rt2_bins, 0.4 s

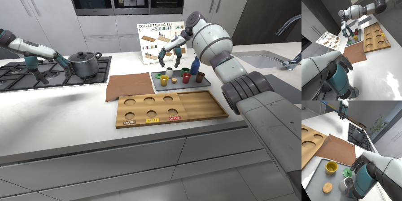R 951 -122 1024, 0 -1 -100, 17 99 -1, 62, tips 21 17 154, 30 99 155, 6 99 155. L 697 425 1079, 0 0 -100, -58 82 0, 64, tips 22 -16 153, 30 -101 154, 6 -100 154. Base. Head 0 42. Camera 231 0 1359, 74 0 -67, 0 -100 0

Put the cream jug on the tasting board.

0 129 128 104 128 128 128 122 128 128 128 128 128 128 128 128 128 128 128 128 128 128 128 118 128 128 128 128 128 128 128 128 128 128 128 128 128 128
